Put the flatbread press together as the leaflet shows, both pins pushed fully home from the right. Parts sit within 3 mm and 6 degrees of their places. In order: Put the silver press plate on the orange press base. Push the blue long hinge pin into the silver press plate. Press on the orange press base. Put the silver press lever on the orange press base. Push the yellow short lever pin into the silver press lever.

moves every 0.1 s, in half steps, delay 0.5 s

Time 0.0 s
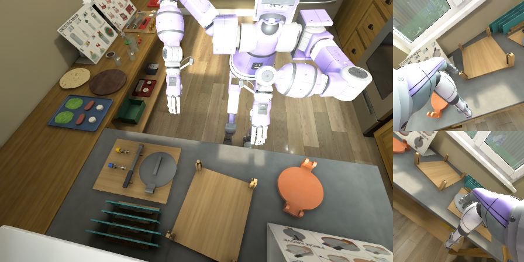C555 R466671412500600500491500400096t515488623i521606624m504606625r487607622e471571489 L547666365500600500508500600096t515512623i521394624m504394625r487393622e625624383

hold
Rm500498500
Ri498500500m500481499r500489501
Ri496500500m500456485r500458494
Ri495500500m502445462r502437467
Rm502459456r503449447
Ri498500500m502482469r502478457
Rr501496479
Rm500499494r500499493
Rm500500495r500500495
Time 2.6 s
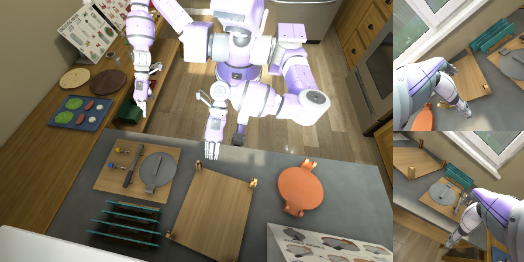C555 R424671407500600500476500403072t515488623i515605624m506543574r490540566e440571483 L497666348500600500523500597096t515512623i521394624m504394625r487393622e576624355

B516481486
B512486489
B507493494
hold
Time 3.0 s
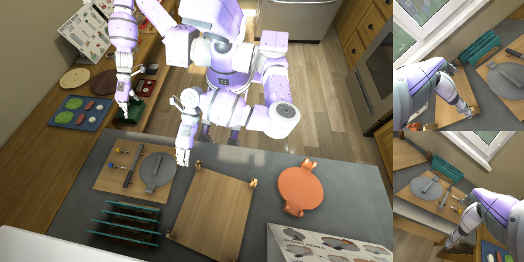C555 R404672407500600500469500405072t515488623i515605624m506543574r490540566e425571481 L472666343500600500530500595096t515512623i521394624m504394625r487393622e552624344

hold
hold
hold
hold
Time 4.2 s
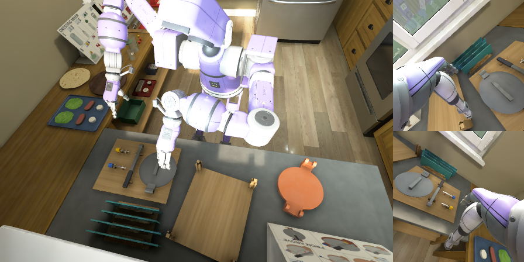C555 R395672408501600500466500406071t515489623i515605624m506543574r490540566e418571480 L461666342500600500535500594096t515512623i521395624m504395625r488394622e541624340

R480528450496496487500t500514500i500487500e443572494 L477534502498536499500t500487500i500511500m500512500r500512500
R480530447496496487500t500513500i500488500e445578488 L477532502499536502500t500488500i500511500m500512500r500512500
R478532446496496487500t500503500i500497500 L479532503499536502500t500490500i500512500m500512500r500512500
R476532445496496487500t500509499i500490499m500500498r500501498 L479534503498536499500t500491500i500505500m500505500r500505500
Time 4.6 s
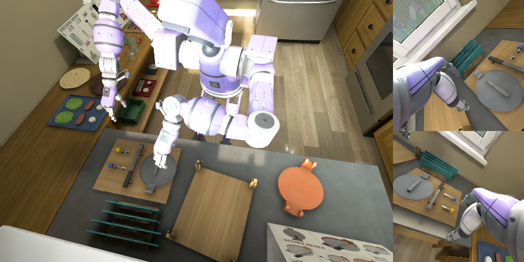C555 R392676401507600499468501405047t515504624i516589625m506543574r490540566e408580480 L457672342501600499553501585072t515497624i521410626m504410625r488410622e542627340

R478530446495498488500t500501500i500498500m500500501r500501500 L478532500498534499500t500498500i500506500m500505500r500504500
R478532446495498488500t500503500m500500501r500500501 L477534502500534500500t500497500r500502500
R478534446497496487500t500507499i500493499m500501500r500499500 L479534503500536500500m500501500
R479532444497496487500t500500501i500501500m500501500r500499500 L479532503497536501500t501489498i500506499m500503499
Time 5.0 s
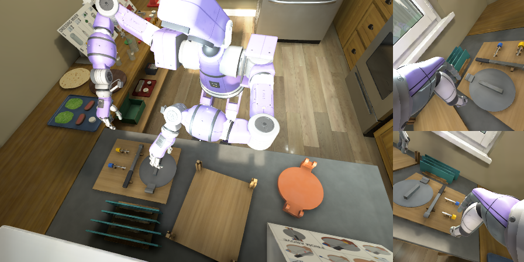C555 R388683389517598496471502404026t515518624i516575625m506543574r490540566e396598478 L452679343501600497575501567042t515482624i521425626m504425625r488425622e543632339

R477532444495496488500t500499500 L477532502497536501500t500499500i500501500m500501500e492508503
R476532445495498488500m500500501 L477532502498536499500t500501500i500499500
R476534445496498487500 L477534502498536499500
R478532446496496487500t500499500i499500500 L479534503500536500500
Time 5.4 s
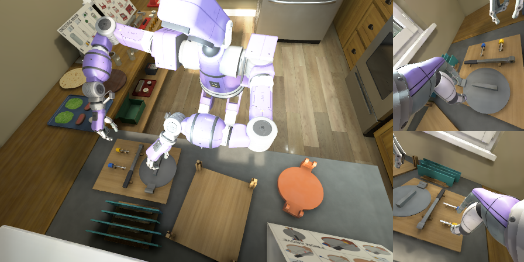C555 R384690377527596494474502403020t515522624i516571625m506543574r490540566e389619472 L447686343501600496590501544033t515478625i521430626m504430625r488429622e543636340

R480530450496496489500 L479534503498536499500
R485526454496498491500 L479532501498534499500
R486524461497498492500 L479528501498532499500
R488518470498498495500 L481524502499528502500
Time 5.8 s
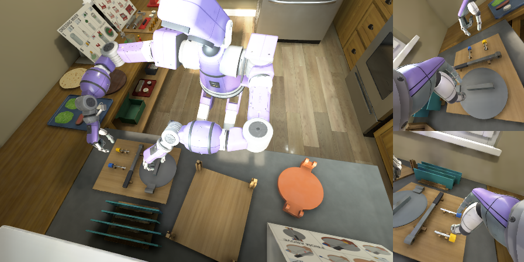C555 R379697365538592492477501403022t515521624i516573625m506544574r490540566e387643462 L442694343500600494598501518030t515476624i521431625m504431625r488430622e540638341

R490514475498498495500 L486520502499522502500
R493510483 L491514500498516499500
R497504492498500499500 L496506500
R499502497
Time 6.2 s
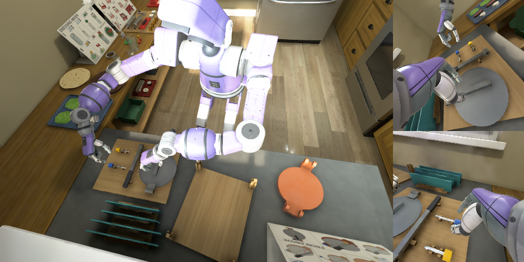C555 R376702355545589491479501402023t515521624i515573625m506544574r490540566e390655449 L437701344500600494600500493031t515476624i521431625m504430625r488430622e535642342

hold
hold
hold
hold
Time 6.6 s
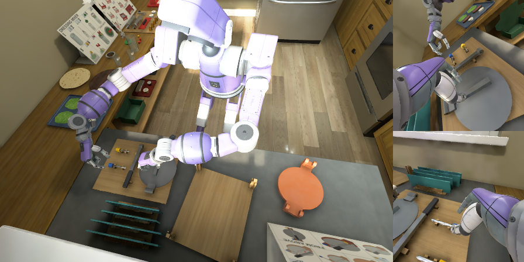C555 R374705351548587491481500402023t515521624i515573625m506544574r490540566e391658443 L435704344499600493598500480031t515476624i521431625m504430625r488430622e532644344

hold
L500500500
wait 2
R503516504 L502518501
R504534504501500498500 L503536504e501514503
R504542502 L503544504e498518504
R502538501 L502538501e499518506
R502534501 L502534501e499518506
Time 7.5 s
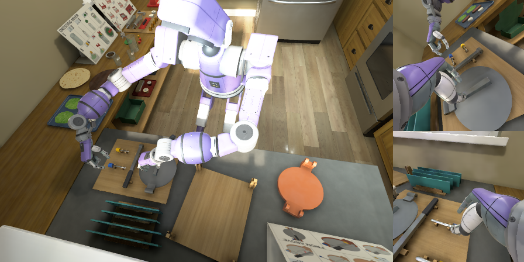C555 R374705351548587490480500402023t515521624i515573625m506544574r490540566e391658443 L435704344499600493598500481031t515476624i521431625m504430625r488430622e532644344

R501530503 L501528503e497516505
L499518502e498510504
R500504500
L500500500
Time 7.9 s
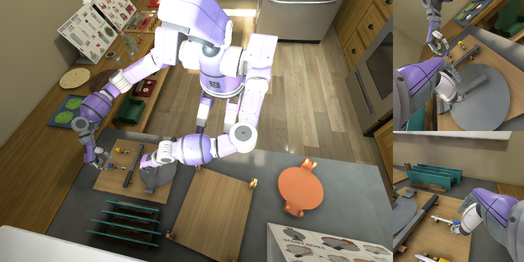C555 R375711351549587491480500402023t515521624i515573625m506544574r490540566e393662442 L436711344499600493598500481031t515476624i521431625m504430625r488430622e532648345

Rt500503500i500498500 Lt500498500i500503500m500503500r500503500
Rt500505500i500496500 Lt500496500i500505500m500505500r500505500
Lt500496500i500505500m500505500r500505500
Rt500504500i500496500 Lt500496500i500505500m500505500r500505500
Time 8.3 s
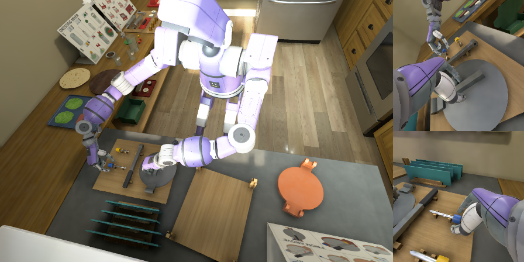C555 R375716352549587491480500402023t515521624i515573625m506544574r490540566e394663441 L436716344499600493598500481031t515476624i521431625m504430625r488430622e531650346

Rt500504500i500496500 Lt500496500i500505500m500505500r500505500
Ri500496500 Lt500496500i500506500m500505500r500505500
Rt500504500i500496500 Lt500496500i500506500m500505500r500505500
Rt500504500i500496500 Lt499496500i500501500m500501500r500505500
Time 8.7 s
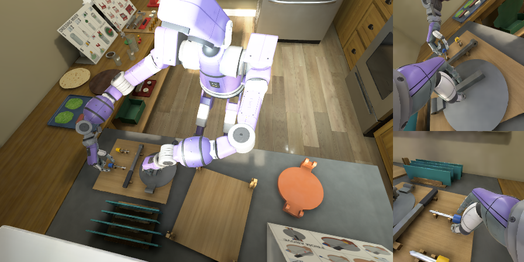C555 R375716352549587491480500402017t515525624i515570625m506544574r490540566e394663441 L436716345499600493598500481023t515473624i521435626m504435625r488434622e531650346

Rt500504500i500496500 Lt499500500i500502499m500501499r500506500
Rt500499500i500495500 Lt501491497i500507497m500504498r500502499
Rt500503499i500497499 Lt502482493i499513495m500507497r500504498
Rt500509497i501492497m500500498r500501498 Lt503475490i499515494m500508497r501505498
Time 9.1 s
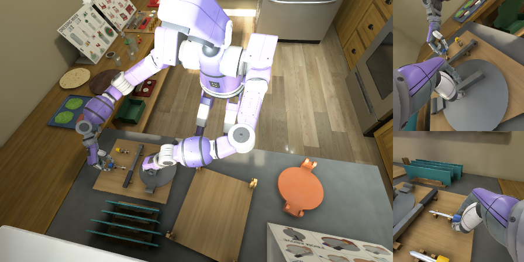C555 R375716352549587491480500402011t515529624i515566625m506544574r490540566e394663441 L436716345499600493598500480014t516469624i521440626m504440626r488440622e531650346

Rt501516496i502488496m500500497r500500497 Lr501504498
Rt501515496i502488496
Rm500500497r500500497 Lr500504498
Ri502487496m500500497r500500497
Rm500500497
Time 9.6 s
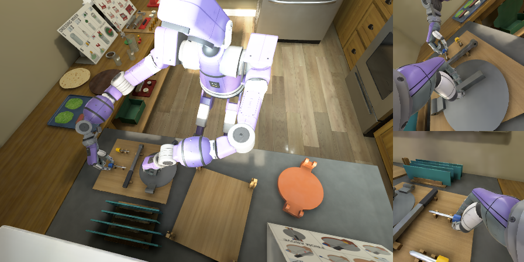C555 R375716352549587491480500402009t515529624i515563625m506544574r490540566e394663441 L436716345499600493598500480011t515468624i521442625m504441625r487441622e531650346

Rm500500497r500501497
hold
R500498500m500500497r500501497 L500498500
R500484500 L500482500
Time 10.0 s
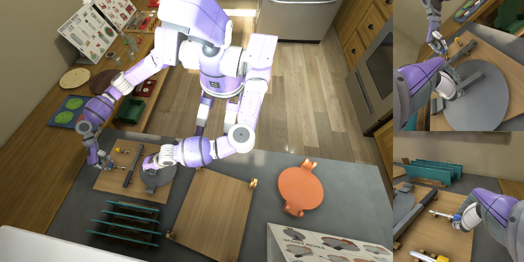C555 R375716352549587491480500402007t515531624i515563625m506544571r490540562e394663441 L436716345499600493598500480010t515467624i521442625m504441625r487441622e531650346

R501466498m500500497r500501498 L501464498
R506450496500502500500 L504444496501502503500
R516444495501502498500 L517434493
R536442487504506496500m500501498r500501499 L535432484500506500500
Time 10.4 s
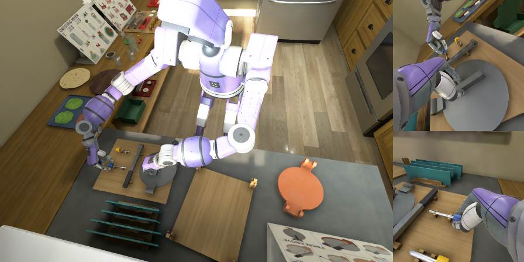C555 R375716352549587491480500402007t515531624i516563625m506544567r490541558e394663441 L436716345499600493598500480010t515467624i521442625m504441625r487441622e531650346

R556446479507510495500 L551434474500510500500e547464481
R571452471507512495500 L565438465500512500500t500477491i499516494r501501500e560466483
R579460468510512494500 L571438462500514500500e567472487
R584470466510512494500 L574440464501514498500e561478490
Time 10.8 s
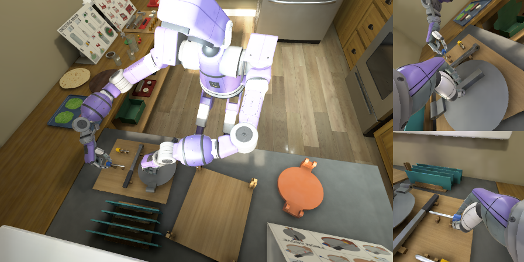C555 R377707351549587490479501402007t515531624i515563625m506544564r490542556e392660444 L437706344498600494598501479010t517467624i521441625m504442625r487443621e534646343

R587480465508512493500 L574440464501514498500e559478494
R587490465508512493500 L570440464500514500500e555476497
R587496465511512492500 L570442464500512500500e552476499
R578498470508512493500 L564448467501512498500e544480502
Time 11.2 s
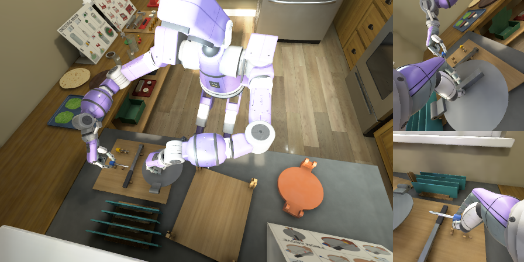C555 R391697345551585492472508404008t515531624i515563625m506545562r490543555e390656445 L450693337497600493596501471010t517467624i521441625m504442625r488443621e547639340

R567500473507510495500 L555454472501510498500e537480503
R550500480506508496500 L542466479501508498500e528484503
R534498486 L530474486
R517500493501502498500 L513484493500502500500
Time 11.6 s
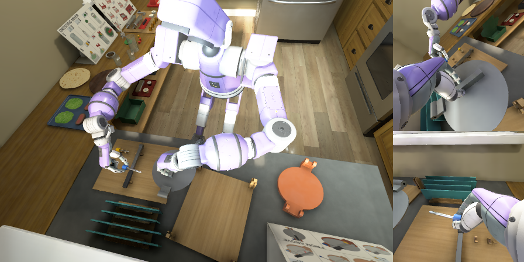C555 R410694338555583493464516408008t515531624i515563625m506545562r490543555e392658438 L466681329497600493592500462010t516467624i521441626m504442625r488443621e560635339

R504500500 Lt499477491m501506497r500502499
hold
hold
B500501501
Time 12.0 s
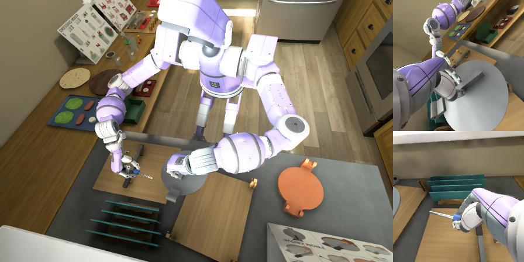C555 R421694333556582493459521411008t515531624i515563625m506545562r490543555e394660432 L476674324497600494590500456010t516467624i521441626m504442625r488443621e566632340

L502496501 B499504508
L502496501 B497509522
B494515538
B492520551
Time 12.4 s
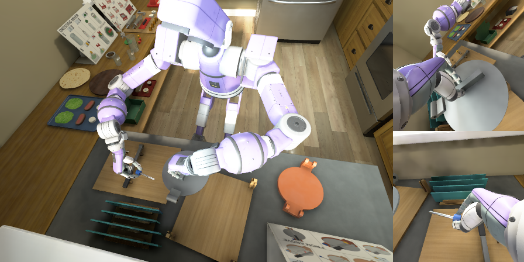C555 R422694333557582493458521412008t515531624i515563625m506545562r490543555e394661432 L476674324497600494590500456010t516467624i521441626m504442625r488442621e566632340

B490525561
B489527568
Rt503514496 B488528571
B489528571
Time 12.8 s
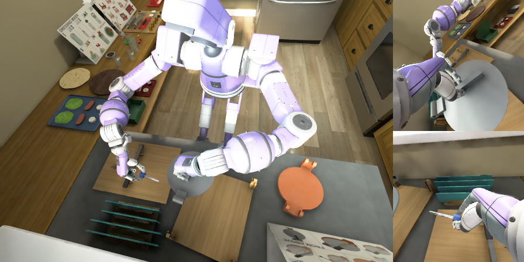C555 R433694327557582497464521409008t515531624i515563625m506545562r490543555e399661425 L487674322497600494592500462010t516467624i521441626m504442625r488442621e576632343

B490526563
B491522555
B493517544
B496512530
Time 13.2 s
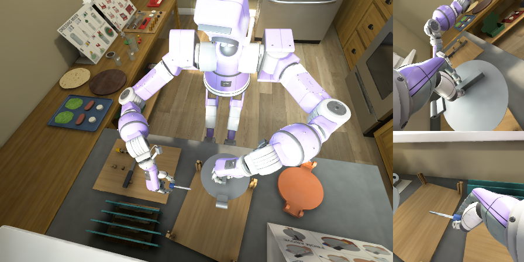C555 R472694314557582508483522404008t515531624i515563625m506545562r490543555e419661403 L526674320499600493598500481010t516467624i521441626m504442625r488442621e609632359

B498506514
Rt501513496
hold
hold
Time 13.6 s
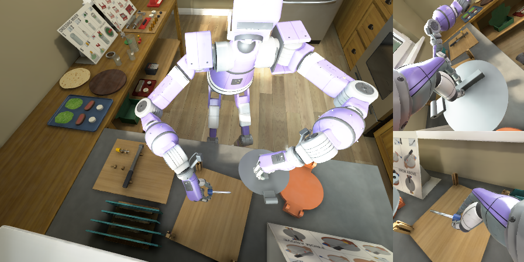C555 R506694310554582518499521402008t516532624i515563625m506545562r490543555e439661389 L559674325499600493600500498010t516467624i521441626m504442625r488442621e634632376

hold
hold
hold
hold
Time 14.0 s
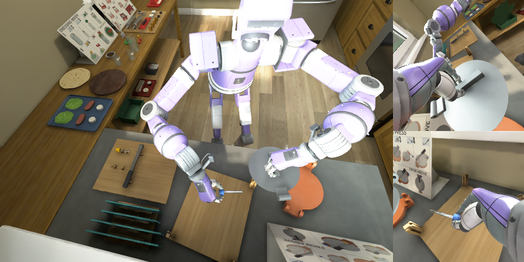C555 R510694310554582519502521402008t516532624i515563625m506545562r490543555e442661387 L563674326500600493600500500010t516467624i521441626m504442625r488442621e637632379

R512500499505504498500 L509502500500504500500
R527500500513508497500t500513496 L520508496500510500500
R543500499518512496500 L532514494500514500500
R552500499524514497500 L539518493502518501500
R561502499530516495500 L547524492502522501500
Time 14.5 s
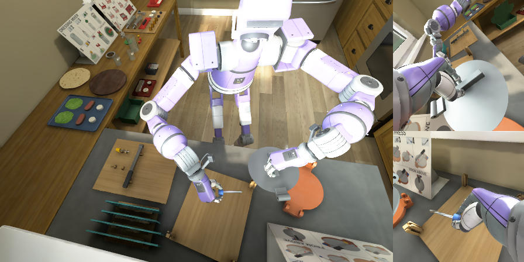C555 R511694310554582519502521402008t516532624i515563625m506545562r490543555e442661387 L563674326500600493600500500010t516467624i521441626m504442625r488442621e637632379

R565502499530518493500 L552526490500524500500
R565504499530518495500 L556528490500526500500
R565508499530520495500 L559530489502528501500
R561512499530520493500 L557530489502526501500
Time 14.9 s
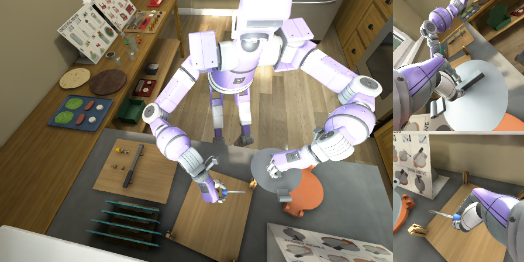C555 R517694310558578523496531405007t516532624i515563625m506545562r490543555e448662381 L568677325499600493600500492010t516467624i521441626m504442625r488442621e637634380

R561520499530518493500 L557530489501526498500e483504489
R556526499530518495500 L556528490501526498500e479500485
R555532501530520495500 L556528490501526498500e474502485
R554536500529520492500 L549532491501524498500e469506482
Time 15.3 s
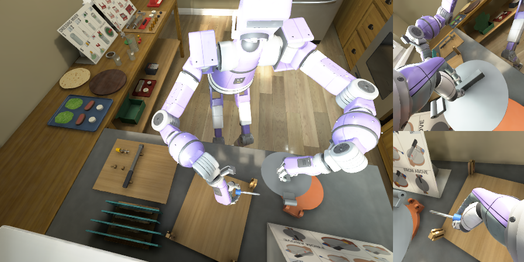C555 R532694310565569532486553416007t516532624i515563625m506545562r490543555e460664373 L580683323497600494596501474010t516467624i521441626m504442625r488442621e636638380

R553538502528518494500 L540534491500520500500e466508483
R545544505522514496500 L527534496500514500500e471512486
R538546508515510496500 L516534499499508497500e480510490
R527544509508506497500 L507530499e486510493
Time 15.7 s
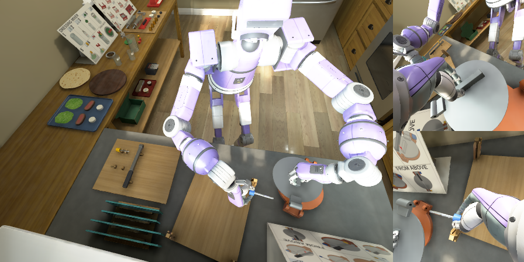C555 R545699310573558537477571434007t516532624i515563625m506545562r490543555e472666369 L592691320495600496589503455010t516467624i521441626m504442625r488442621e632640377

R516532508 L503518499e491508495
R506518505 L500508500500500500500e495504497
R503506504 Le497502496
hold
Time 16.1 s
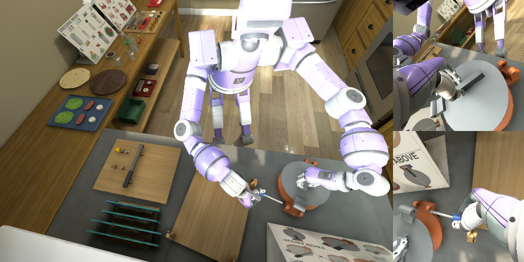C555 R556707311580547538474583451007t516532624i515563625m506545562r490543555e482669368 L600699319494600497583503444010t516467624i521441626m504442625r488442621e626642374

hold
hold
hold
R500498500502500501500 L499498502
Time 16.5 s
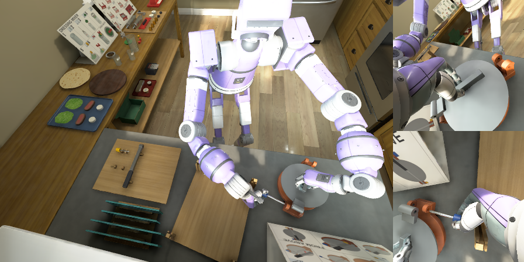C555 R559713312581546538474585453007t516532624i515563625m506545562r490543555e484671369 L600703319495600497582503443010t516467624i521441626m504442625r488442621e624644374

R501498498502502501500 L497502501501500503500
R501500498501502503500 L498508499
R501500498501502503500 L498514499
R501498498 L502514501
R501498498501500503500 L499512502
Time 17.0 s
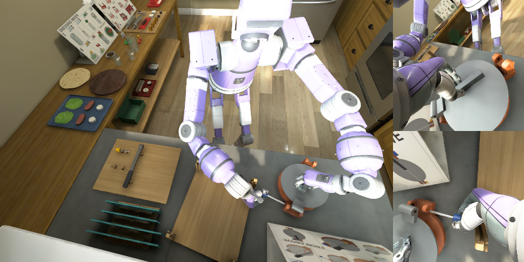C555 R559713312580546538474585453007t516532624i515563625m506545562r490543555e484671368 L600703319495600497582503443010t516467624i521441626m504442625r488442621e624644374

hold
L500498500
R500500500
L500496500
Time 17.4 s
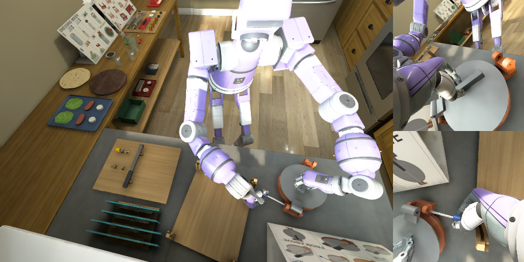C555 R559713311580547537472585455007t516532624i515563625m506545562r490543555e485670368 L600706319494600498582504443010t516467624i521441626m504442625r488442621e622646373

L500498500
R503500499501502498500 L500504500
R506500496499502497500 L500510500
R509500496 L500512500498498499500
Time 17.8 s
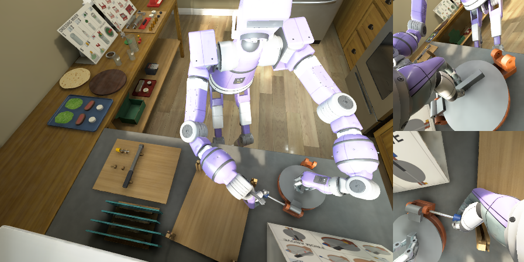C555 R559713311580547537471584455007t516532624i515563625m506545562r490543555e486670368 L600708319494600498582504443010t516467624i521441626m504442625r488442621e622646373

R510500494 L500510500
L500506500
hold
hold
